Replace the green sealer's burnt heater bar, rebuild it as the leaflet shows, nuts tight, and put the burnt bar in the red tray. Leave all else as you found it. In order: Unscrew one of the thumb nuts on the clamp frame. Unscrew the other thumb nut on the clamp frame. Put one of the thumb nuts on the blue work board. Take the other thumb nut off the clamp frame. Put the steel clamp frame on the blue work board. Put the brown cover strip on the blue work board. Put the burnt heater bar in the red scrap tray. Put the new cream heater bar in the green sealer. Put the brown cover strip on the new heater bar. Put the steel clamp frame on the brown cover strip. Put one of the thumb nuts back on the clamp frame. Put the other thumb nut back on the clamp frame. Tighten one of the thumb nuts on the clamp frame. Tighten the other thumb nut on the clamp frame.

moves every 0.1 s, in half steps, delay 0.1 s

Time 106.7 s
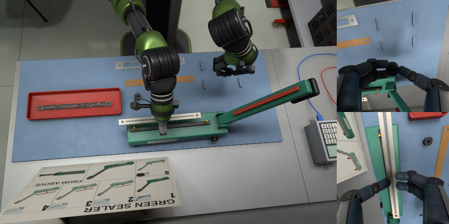C571 R503693312500600500488500599008t500487629i512513631m488513631e467648409 L560687349499600501599501487016t500518629i512484630m488485630e556655434

R464494513
hold
R493498504
hold
hold
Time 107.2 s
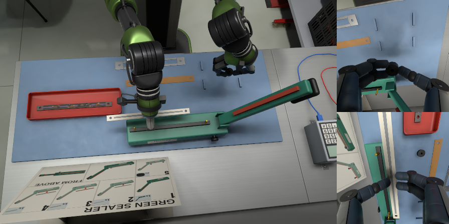C571 R496692314499600500487500599008t500487629i512513631m488513631e464650412 L560687349499600501599501487016t500518629i512484630m488485630e556655434

R513500498
R526502494
R547506486
R560508481
R571508481
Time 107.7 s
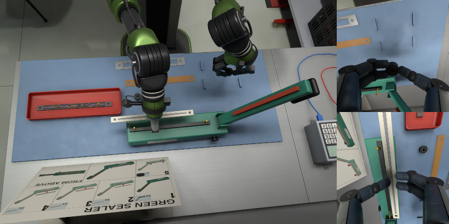C571 R499693313499600500487500599008t500487629i512513631m488513631e465649410 L560687349499600500599501487016t500518629i512484630m488485630e556655434

R571510481
R561508483499502498500
R547506488t500510493
R529502495
hold
